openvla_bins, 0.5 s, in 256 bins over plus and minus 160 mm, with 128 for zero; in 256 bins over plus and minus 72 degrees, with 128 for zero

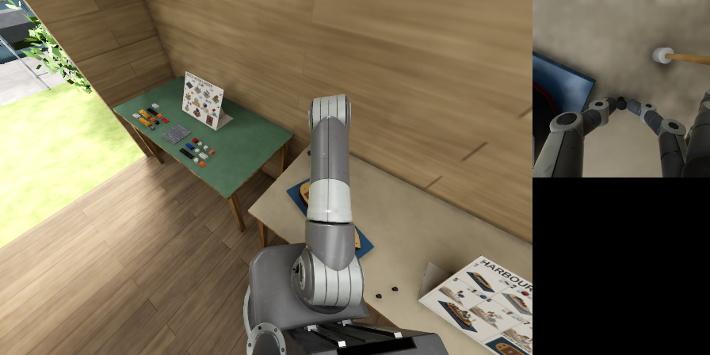R 318 -22 1110, 4 53 85, 56 -72 42, 14, tips 0 -19 177, 30 122 159, 0 18 179, -30 121 160. Base. Camera 926, 0 -57 -82

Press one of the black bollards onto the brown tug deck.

128 116 112 128 128 128 0 128 139 124 128 116 137 128 111 121 128 116 138 128 128 128
